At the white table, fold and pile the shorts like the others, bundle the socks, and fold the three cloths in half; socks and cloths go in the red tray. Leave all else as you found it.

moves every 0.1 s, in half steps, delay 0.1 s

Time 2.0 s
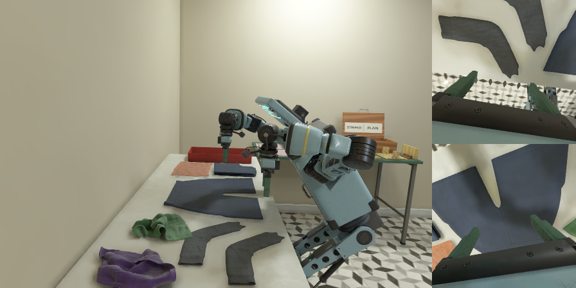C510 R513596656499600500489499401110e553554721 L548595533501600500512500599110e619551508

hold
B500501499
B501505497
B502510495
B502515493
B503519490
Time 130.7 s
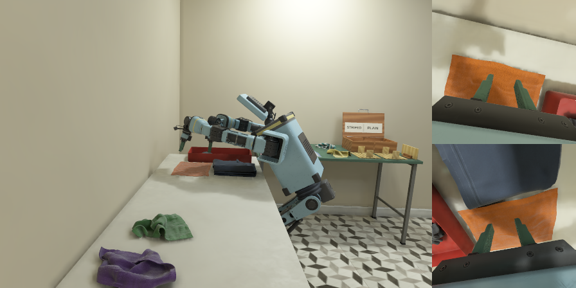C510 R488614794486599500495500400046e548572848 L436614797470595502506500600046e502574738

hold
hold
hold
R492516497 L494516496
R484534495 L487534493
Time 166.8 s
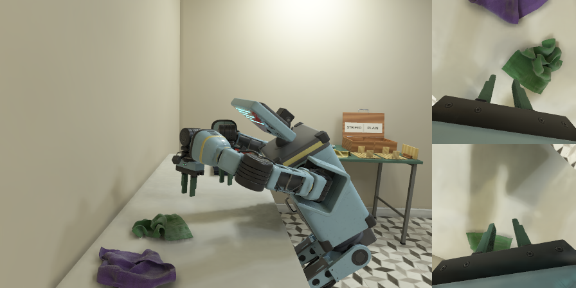C510 R511601567500600500571500429036e509561645 L475601531495600496429499570036e528563481

B501527514
B500524513
B500522512
B500520511
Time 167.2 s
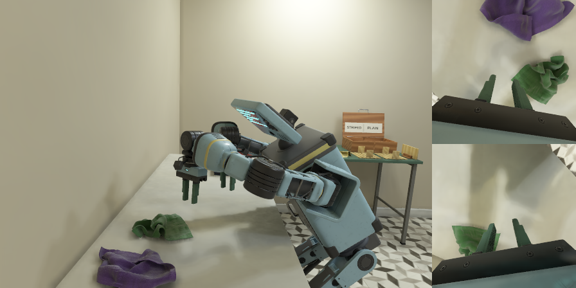C510 R512601551500600500574500433036e507561628 L478601513495600495426499567036e534563466

B501518509
B501515508
B500512507
B500509505
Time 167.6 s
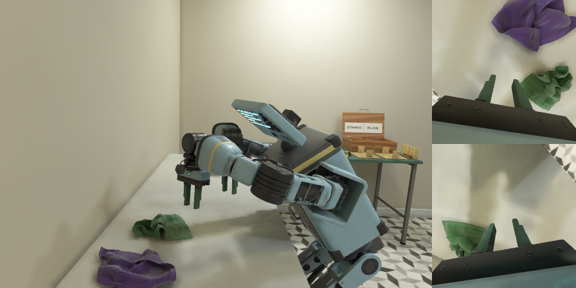C510 R513601541500600500576500435036e507561617 L480601502495600495424499565036e538563456

B500506503
B500503502
hold
hold
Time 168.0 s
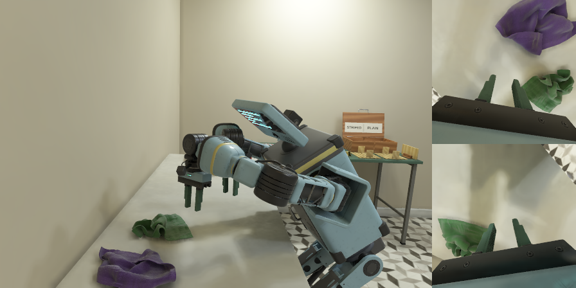C510 R514601538500600500576500435036e506561613 L481601499495600495424499564036e540563452

R491500518500508500500 L496500502500496500500
R481500532500518500500 L494500501502492499500
R475502540501522497500 L493502504502488499500
R478502540501522497500 L494502505502488499500
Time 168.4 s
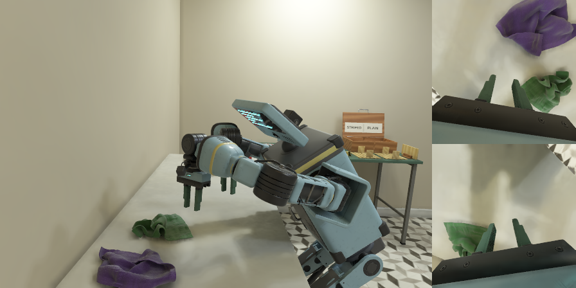C510 R511600543500600500570500429036e506561617 L480600499496600496421499561036e539563453

R476502541500522500500 L494502505502488499500
R475502542500524500500 L494502505504488498500
R473504543502524499500 L492504506504488498500
R471504544502526499500 L490506507502488499500
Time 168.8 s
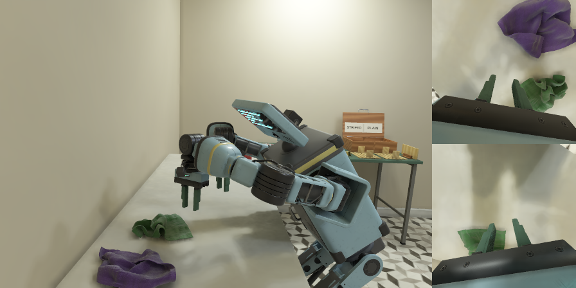C510 R506601552502600500557499418036e504562626 L479601501497600497416499554036e538563454

R471504544502528499500 L491506509502488499500
R470506547502530499500 L493506513502486499500
R467508546500530500500e503498546 L493508513504484498500
R465508545499530498500 L491508514504484498500
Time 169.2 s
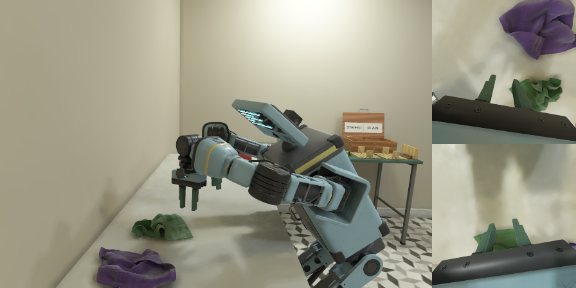C510 R500602562502600501538500407036e504563635 L477602503498600499411499545036e536564456

R463508546501534497500 L491510514504484498500
R462510544502534499500 L490510516502482499500
R459512539502536499500 L491510518504482500500
R459512534502536499500 L492512520504482500500
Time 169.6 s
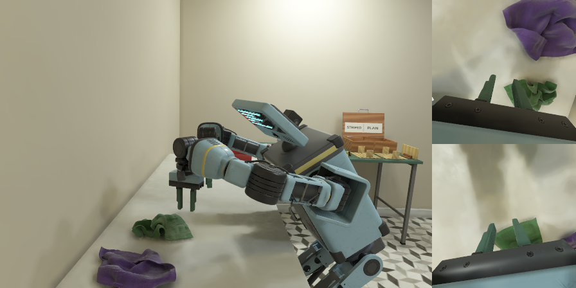C510 R491604572504600500513499401036e505564645 L475604506500600501405499532036e534564458

R457512531502538499500 L490514521504482498500
R457512526499536498506 L490514521504482498506
R456514523499536498500 L490512521504480498500
R455516517500538500500 L491514522504480500500
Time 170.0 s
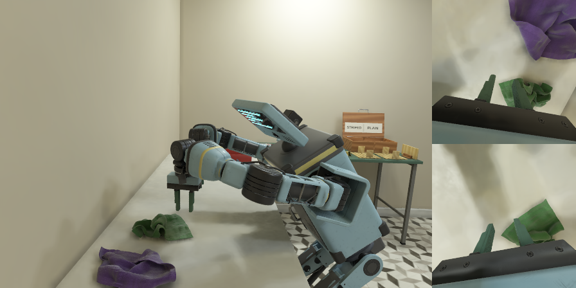C510 R482607578505600499485499401042e505566650 L473607511501600504402500519041e532566461

R455516512499538498500 L492516524503480501500
R455516509499536498500 L493518526503478501500
R457520509499534498500 L492518529503476501500
R459522508499534498500e498506496 L493520530503478501500e493502513
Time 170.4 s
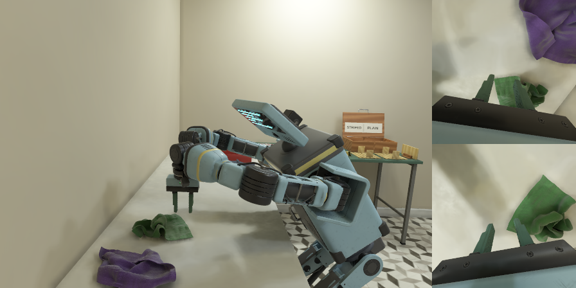C510 R472611581506600497458499409042e505569650 L471611516500600507400500502042e530567463

R459522508497534499500e498506496 L494522532505480502500e492504511
R461520507497532499500e497508495 L494522532505480502500e492506511
R462522506499530498500 L494522532503480501500
R465522507499530498500 L496522531503482501500
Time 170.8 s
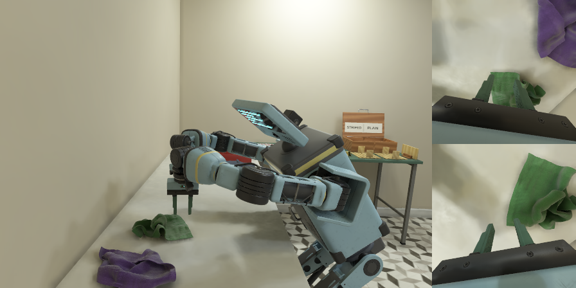C510 R463615583507600493437499423042e504571649 L470616523498600510401499486042e528568466

R467524506497528499500 L496522531503482501500
R469522505497526499500 L496522531503484501500
R469522505499526498500 L498522530503484501500
R471522504499524498500 L497522529503484501500
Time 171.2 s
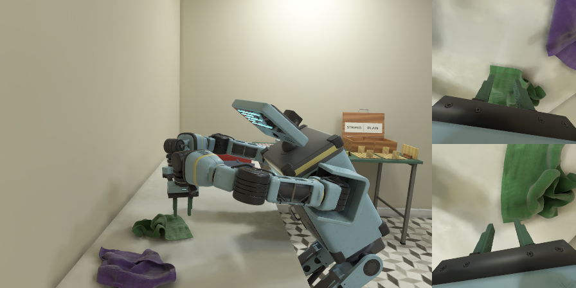C510 R456620584507599490422499438042e503573647 L469620530496599511404500473042e525570470

R472520503497522499500 L497520529503486501500
R475518504497522499500 L499520528503486501500
R475520504499520498500 L499520528501486502500
R477518503500518500500 L498518526501488502500
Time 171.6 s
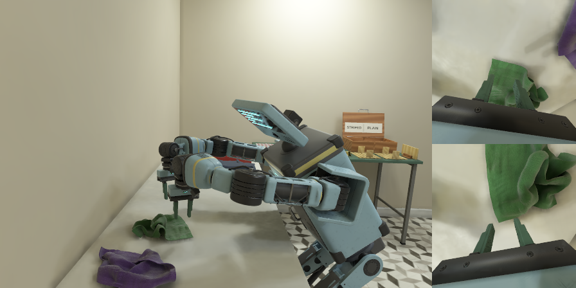C510 R450625585506599488412500452042e502576645 L469625536495599512407500462042e524572473

R487510500500512500500 L498510514
hold
R500500500
hold
R501504502 L501502502
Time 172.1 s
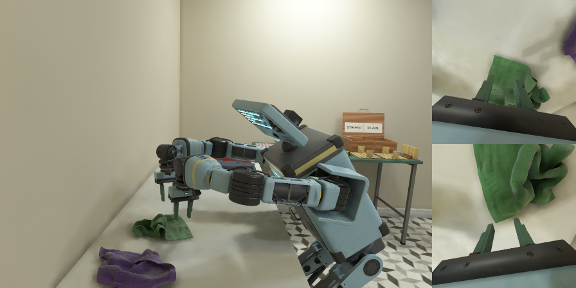C510 R447627585506599487409500459042e502578643 L468627539494599512409499459042e523573475

R506518499498494501500 L505518502502506499500
R513536498497488499500 L511538503502510499500
R513552498499486498500 L510554502503512501500
R508558498499486498500 L507558501503510501500
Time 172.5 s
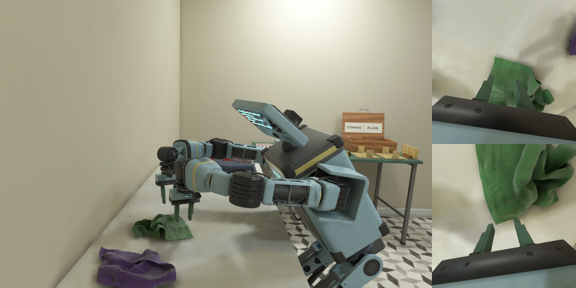C510 R449631585506599487411500455042e502580644 L470631540495599513407500462042e522575474

R504556498 L504556498
R500546500 L500546500500502500500
R500526500 L500526500
hold
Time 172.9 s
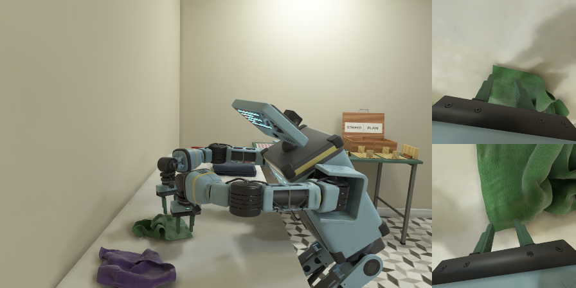C510 R450642585508599487414500449042e501586645 L470642540495599515406500467042e522582473

R502500499
hold
R500502500 L500500500
R500504500 L500504500e502492499
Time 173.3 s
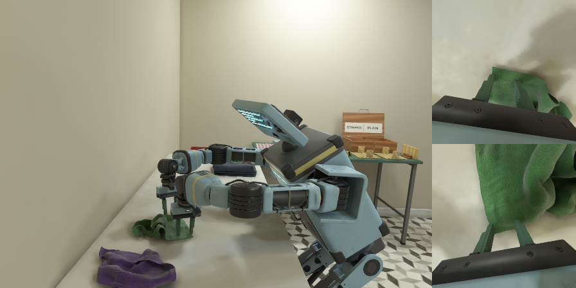C510 R450643585508599487414500449042e501586645 L470643540495599515406500467042e522582473

R500508500 L500508500e502494499
R500512500 L500512500e500504500
R500516500 L500516500
R500514500 L500514500
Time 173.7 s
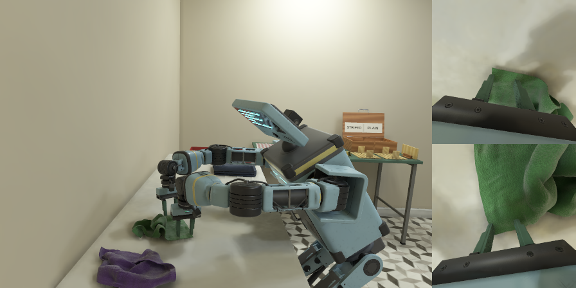C510 R450645585508599487414500449042e501587645 L471645540495599515406500467042e522582473

R500510500 L500510500
L500510500
R500510500
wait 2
R500510500499500498490 L500510500500500500490
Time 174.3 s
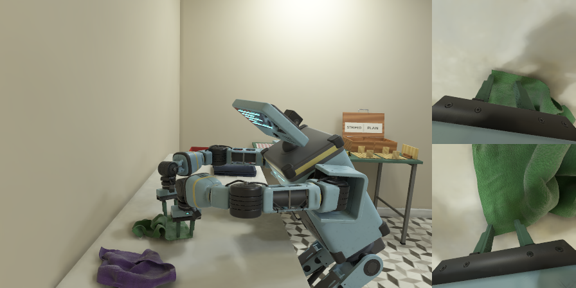C510 R450646585507599487414500449042e501588645 L471646540495599515406500467042e522583473

R500510500499500498490 L500510500500500500490
R500510500499500498490
R500510500502500499503 L497510499500500500503
R500510500502500499496 L499510498500500500495
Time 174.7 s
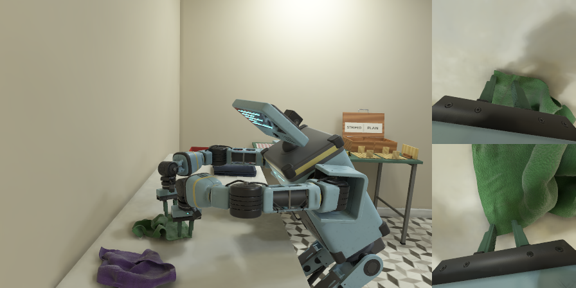C510 R450646585507599486414499449032e501588645 L471646540494599515406500467032e522583473

L500510500499500498490
L500510500499500498494
L499510498500500500504
R501510502499500498490 L499510498500500500494
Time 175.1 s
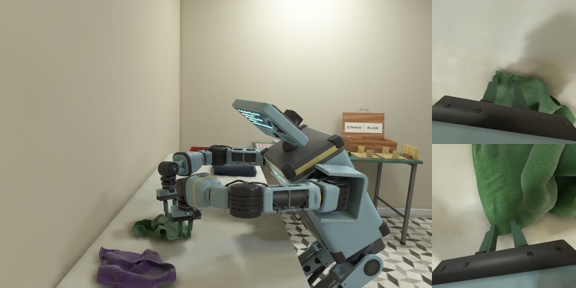C510 R450646584507599487414499449028e501588645 L471646540495599515406500467026e522583474

R501510502499500498490 L499510498500500500490
R501510502501500497504
L500510500499500498503
R498510501502500499490 L500510500499500498495
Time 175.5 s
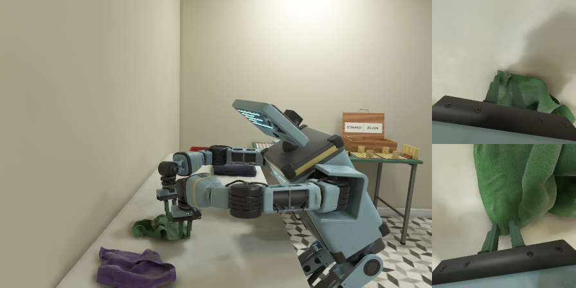C510 R450646585508599486414499449023e501588645 L470646540494599515406499467019e522583473

R498510501500500500490
hold
R501510502502500499503
R501510502502500499494 L499510498500500500493
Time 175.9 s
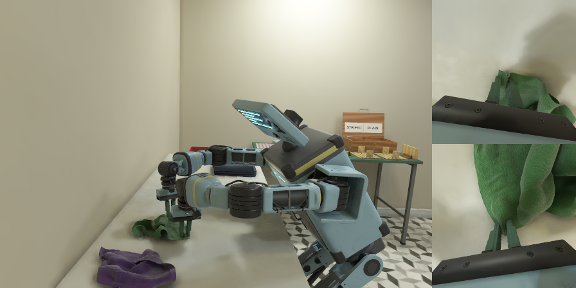C510 R450646584507599486414499449013e501588645 L471646540495599515406500467015e522583474

R500510500499500498492 L499510498500500500493
hold
hold
R498510501502500499500
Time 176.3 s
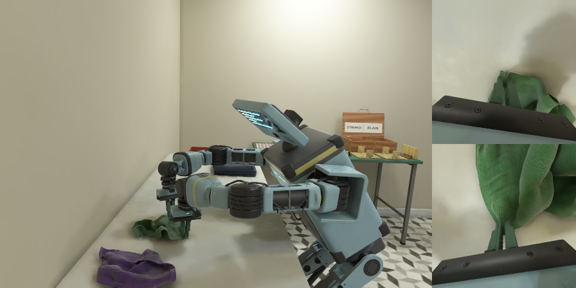C510 R450646585507599486414499449007e501588645 L470646540494599515406499467007e522583473

hold
hold
hold
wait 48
R498490501498504501500 L499490498498498501500
